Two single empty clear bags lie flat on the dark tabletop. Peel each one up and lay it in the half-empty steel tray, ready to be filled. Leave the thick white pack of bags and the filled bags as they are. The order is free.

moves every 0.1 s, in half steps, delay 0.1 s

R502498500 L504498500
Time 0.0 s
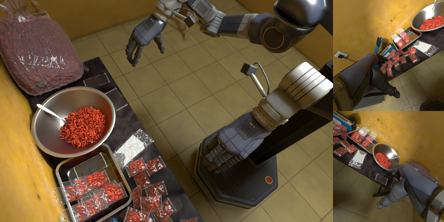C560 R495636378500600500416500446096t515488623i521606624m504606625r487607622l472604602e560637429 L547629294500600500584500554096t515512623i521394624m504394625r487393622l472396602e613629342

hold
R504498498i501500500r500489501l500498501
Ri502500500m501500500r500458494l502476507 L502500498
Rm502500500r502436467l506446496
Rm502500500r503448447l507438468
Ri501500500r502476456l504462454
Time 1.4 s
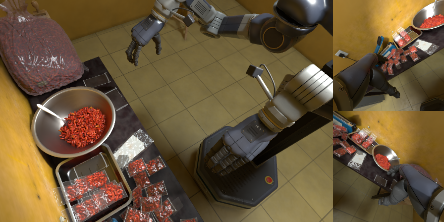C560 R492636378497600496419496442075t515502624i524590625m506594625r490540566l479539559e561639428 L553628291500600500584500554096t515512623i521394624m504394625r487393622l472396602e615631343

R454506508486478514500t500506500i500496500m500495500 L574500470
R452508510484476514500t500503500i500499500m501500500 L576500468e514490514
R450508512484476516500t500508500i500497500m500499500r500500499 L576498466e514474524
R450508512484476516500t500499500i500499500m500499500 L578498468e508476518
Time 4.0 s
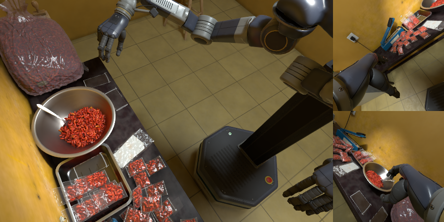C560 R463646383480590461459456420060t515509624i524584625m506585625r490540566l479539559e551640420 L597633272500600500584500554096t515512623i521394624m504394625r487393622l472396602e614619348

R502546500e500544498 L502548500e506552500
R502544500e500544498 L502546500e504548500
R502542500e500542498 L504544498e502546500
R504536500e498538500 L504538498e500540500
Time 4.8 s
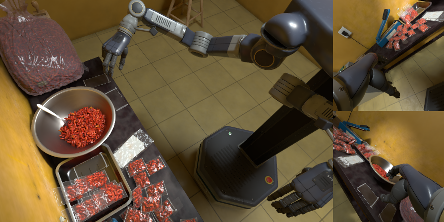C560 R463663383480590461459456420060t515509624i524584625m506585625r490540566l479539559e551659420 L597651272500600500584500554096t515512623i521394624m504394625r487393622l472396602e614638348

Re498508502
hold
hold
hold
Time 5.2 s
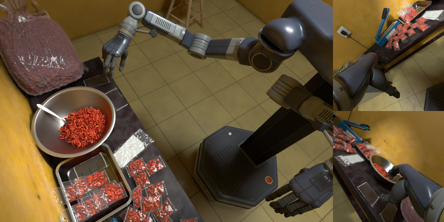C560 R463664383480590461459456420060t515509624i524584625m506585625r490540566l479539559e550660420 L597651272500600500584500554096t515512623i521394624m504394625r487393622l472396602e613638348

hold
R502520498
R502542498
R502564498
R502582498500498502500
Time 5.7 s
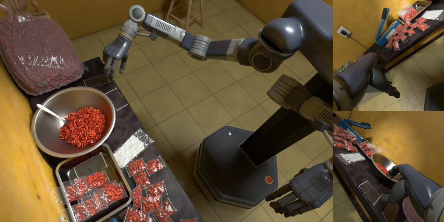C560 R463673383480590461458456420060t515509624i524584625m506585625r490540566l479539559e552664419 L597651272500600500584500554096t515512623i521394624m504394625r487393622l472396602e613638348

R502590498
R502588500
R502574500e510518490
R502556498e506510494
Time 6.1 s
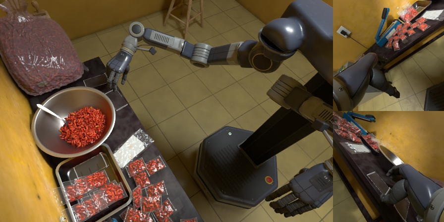C560 R463690383480590461460456420060t515509624i524584625m506585625r490540566l479539559e555670415 L597651272500600500584500554096t515512623i521394624m504394625r487393622l472396602e613638348

R502542500
R502530498
R502516500
Rm500499500
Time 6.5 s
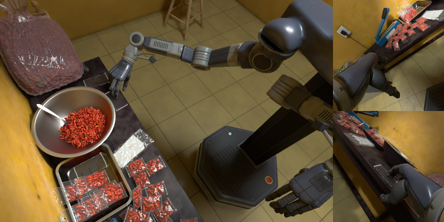C560 R463698383480589460460455420061t515509624i524585625m506586625r490540566l479539559e555671414 L597651272500600500584500554096t515512623i521394624m504394625r487393622l472396602e613638348

hold
R502504498i500499500
Rm500497500
Ri500498500
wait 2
Rm500497501
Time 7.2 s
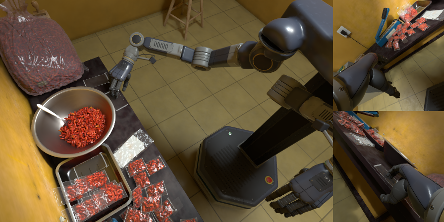C560 R463698383479589460460455420061t515509624i523585625m506585625r490540566l479539559e555671413 L597651272500600500584500554096t515512623i521394624m504394625r487393622l472396602e614638348

hold
Rm500496501
hold
R506506500502506498500i501499501
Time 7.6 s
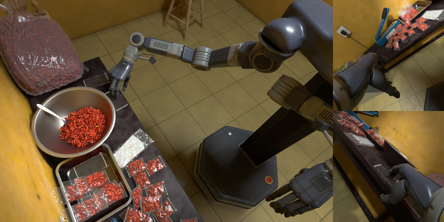C560 R463698383479589460460455420060t515509624i524584625m506585626r490540566l479539559e555671413 L597651272500600500584500554096t515512623i521394624m504394625r487393622l472396602e614638348

R510506498502512498500
R514506498502520498500i500499500m500496500
R518508498500526498500m500495499
R520508498500530498500
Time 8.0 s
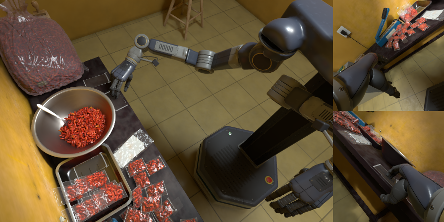C560 R464698382473589463449454427061t515509624i524585626m506586626r490540566l479539559e563678412 L597651272500600500584500554096t515512623i521394624m504394625r487393622l472396602e614638348

R522506498500534500500
R522506496500534500500m500494499
R520508496498534500500e556536474
R518508496498534502500m500494499
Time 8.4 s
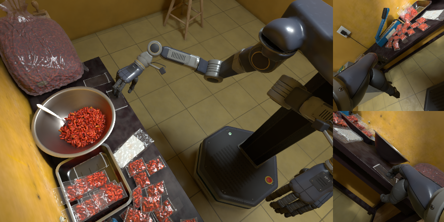C560 R468699382464588469433452443061t515509624i524585625m507586625r490540566l479539559e575687407 L597651272500600500584500554096t515512623i521394624m504394625r487393622l472396602e614638348

R518508494498534504500i500497500
R518508494496534504500m499493500
R518508494496534504500
R514508494498532504500i500496500
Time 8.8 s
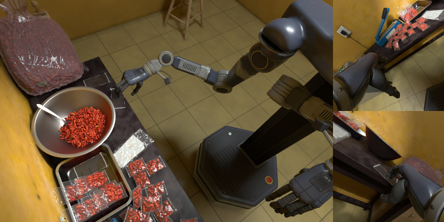C560 R471699381451585479422447466061t515509624i524585625m506585625r490540566l479539559e586694396 L597651272500600500584500554096t515512623i521394624m504394625r487393622l472396602e614638348

R512508494498530506500
R510508496498524504500
R510506498498516502500
R506500500500510500500
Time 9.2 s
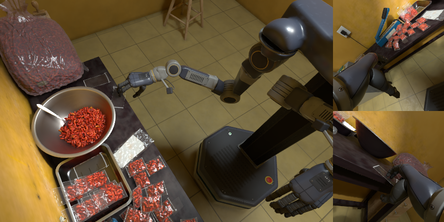C560 R472700380445582485421443478060t515509624i524584625m506584625r490540566l479539559e593697387 L597651272500600500584500554096t515512623i521394624m504394625r487393622l472396602e614638348

R504490500
R502482500
R502480500i500501500m500498500
R502484500i500502500m500504500
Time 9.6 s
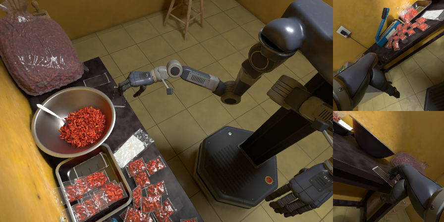C560 R473697380446583486420444479056t515509624i524582625m506579625r490540566l479539559e593697387 L597651272500600500584500554096t515512623i521394624m504394625r487393622l472396602e614638348

Rm500505500
Ri500502500
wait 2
Rt500499500i499502500m500499500
Rt500494501i497508501m499485493
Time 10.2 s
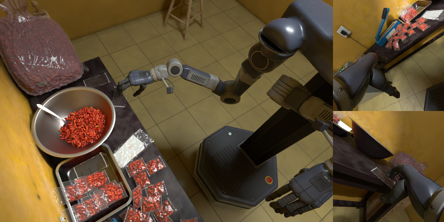C560 R473696380446583486420444479060t515509624i524585625m506584625r490540566l479539559e592696387 L597651272500600500584500554096t515512623i521394624m504394625r487393622l472396602e614638348

Rt500486500i495514500m499466475
Rt500483499i494514499m500464458
Rt500489499i494513498m502478461
Rt500491498m501492477
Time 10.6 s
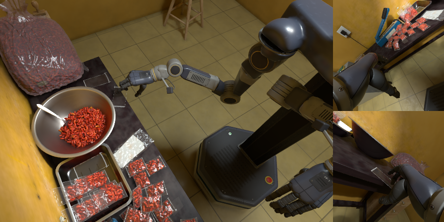C560 R473696380446583486420444479064t515494624i518599625m506547592r490540566l479539559e592696387 L597651272500600500584500554096t515512623i521394624m504394625r487393622l472396602e614638348

Rm500497492
Rm500499495
hold
hold
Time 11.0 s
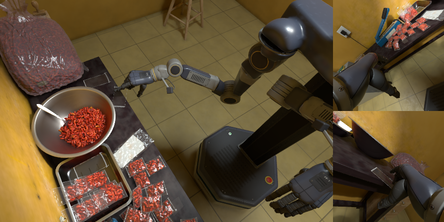C560 R473696380446583486420444479071t515488623i515605624m506543575r490540566l479539559e592696387 L597651272500600500584500554096t515512623i521394624m504394625r487393622l472396602e614638348

hold
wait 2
R502498500498498502500t500510502i500491502
R502498502496494506500t500518502i500483502
R502498504496492508500
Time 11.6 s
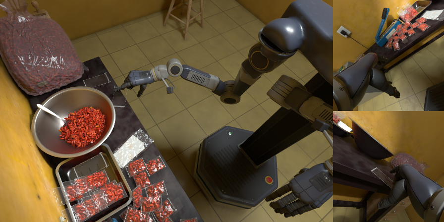C560 R473696380445582485421443479064t515493624i515600625m506543574r490540566l479539559e593696387 L597651272500600500584500554096t515512623i521394624m504394625r487393622l472396602e614638348

R500498504494488510500t500511500i500489500
R498500506490484516500t500510500i500490500
R498498508486480520500t500513500i500490500
R498498510484480522500t500512500i500490500
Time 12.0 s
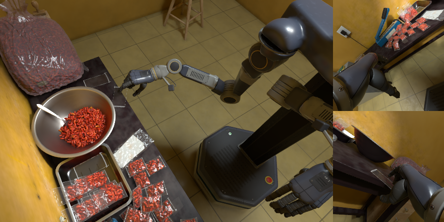C560 R472696381439575474429434475039t515510625i515583626m506543574r490540566l479539559e592696389 L597651272500600500584500554096t515512623i521394624m504394625r487393622l472396602e614638348

R496498508486478522500t500510500i500488500
R496498508486478522500t500508500i500489500
R496498508484478522500t500507500i500493500
R496498506484478522500t500504500i500496500e474488532
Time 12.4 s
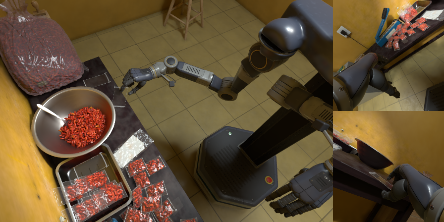C560 R470696383434561455445421473019t515522625i515570626m506543574r490540566l479539559e588695393 L597651272500600500584500554096t515512623i521394624m504394625r487393622l472396602e614638348

R496498508486478522500t500501499i500496499
R496500510486480522500t500502500i500498500
R496498508486478522500
R496498506486478522500
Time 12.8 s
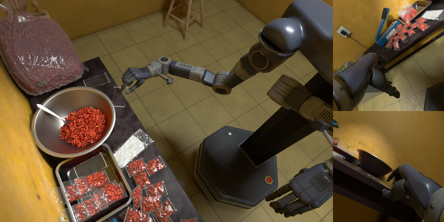C560 R469696384434543439464410475015t515525624i516567626m506543574r490540566l479539559e580691400 L597651272500600500584500554096t515512623i521394624m504394625r487393622l472396602e614638348

R494500506486480520500
R494500506486482518500
R496498506488484516500
R498498504494490510500
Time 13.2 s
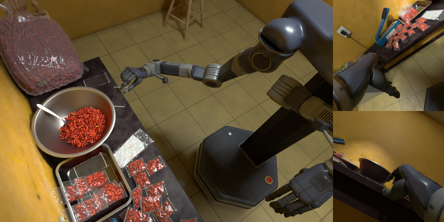C560 R468695385440524424484403482014t515527625i516567626m506543574r490540566l479539559e566684404 L597651272500600500584500554096t515512623i521394624m504394625r487393622l472396602e613638348

R500498502498494504500
R502500500498496502500
R502498500498496504500
hold
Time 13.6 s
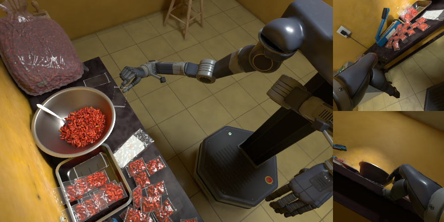C560 R467695385442521421488402483014t515527625i516567626m506543574r490540566l479539559e561681405 L597651272500600500584500554096t515512623i521394624m504394625r487393622l472396602e613638348

hold
hold
Rt500506500i500493500
hold
Rt500506499i500492499
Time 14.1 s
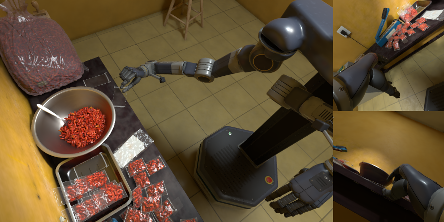C560 R467695385442521421488402483009t515529625i516564626m506543574r490540566l479539559e561681405 L597651272500600500584500554096t515512623i521394624m504394625r487393622l472396602e613638348

Rt500506499i501492499
Rt500505500
Ri501495500
Rt500504500i500496500
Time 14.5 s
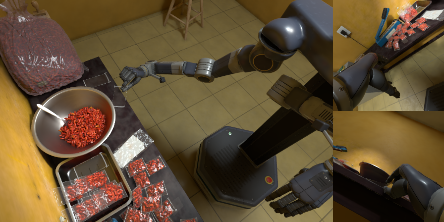C560 R467695385442521421488402483000t515536624i516555625m506543574r490540566l479539559e561681405 L597651272500600500584500554096t515512623i521394624m504394625r487393622l472396602e613638348

Rt500505500i500496500
Rt500505500i501495500
Rt500506500i501494499
Rt500508499i501493498
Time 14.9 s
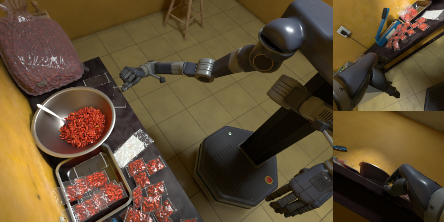C560 R467695385442521421488402483000t515538625i517554626m506543574r490540566l479539559e561681405 L597651272500600500584500554096t515512623i521394624m504394625r487393622l472396602e613638348

Rt500506498i500495499
Rt501507497i501494498m500500498r500500499l500501499
Rm500500497r500500498l500501498
Rr500500497
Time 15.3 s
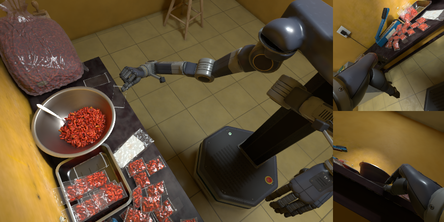C560 R467695385442521421488402483000t515536626i517551626m506543573r490540565l479539559e561681405 L597651272500600500584500554096t515512623i521394624m504394625r487393622l472396602e613638348

Rt500510498m500500498
Ri500496499l500500499
hold
Ri501495498
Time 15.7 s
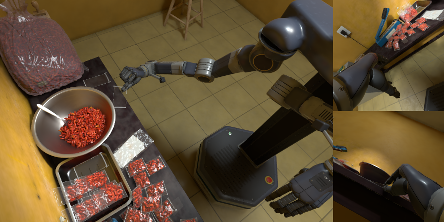C560 R467695385442521421488402483000t514537626i517551626m506543571r490540563l478540557e561681405 L597651272500600500584500554096t515512623i521394624m504394625r487393622l472396602e613638348

Ri501494498
hold
hold
hold
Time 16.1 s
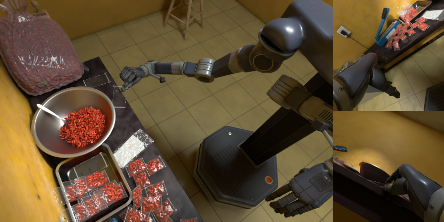C560 R467695385442521421488402483000t514538626i516553626m506543571r490540563l478540557e561681405 L597651272500600500584500554096t515512623i521394624m504394625r487393622l472396602e613638348

hold
hold
hold
hold
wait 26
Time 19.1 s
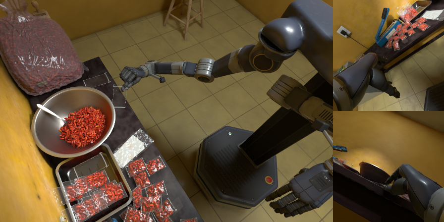C560 R467695385442521421488402483000t514538626i516553626m506543571r490540563l478540557e561681405 L597651272500600500584500554096t515512623i521394624m504394625r487393622l472396602e613638348

hold
hold
hold
hold
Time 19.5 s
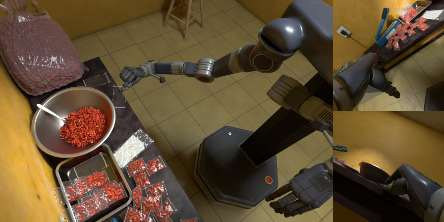C560 R467695385442521421488402483000t514538626i516553626m506543571r490540563l478540557e561681405 L597651272500600500584500554096t515512623i521394624m504394625r487393622l472396602e613638348

hold
hold
hold
hold
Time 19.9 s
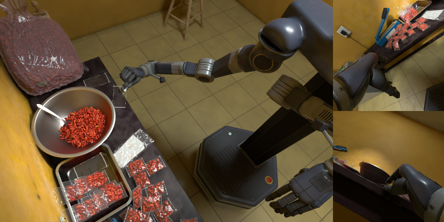C560 R467695385442521421488402483000t514538626i516553626m506543571r490540563l478540557e561681405 L597651272500600500584500554096t515512623i521394624m504394625r487393622l472396602e613638348

hold
hold
hold
hold
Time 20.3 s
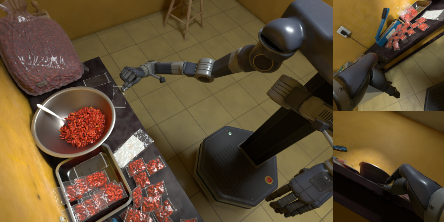C560 R467695385442521421488402483000t514538626i516553626m506543571r490540563l478540557e561681405 L597651272500600500584500554096t515512623i521394624m504394625r487393622l472396602e613638348

hold
hold
hold
hold
